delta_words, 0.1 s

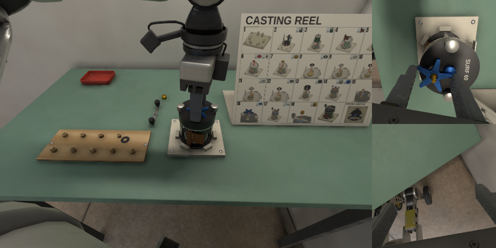R 465 129 121, 0 100 0, 93 0 -37, 110. L 27 216 265, 0 100 0, 26 0 97, 47. Base. Head 22 45. Camera 1204, 0 71 70, 100 0 0

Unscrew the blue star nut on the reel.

R right 0 L left 1 ccw 29 close 10 B500500500
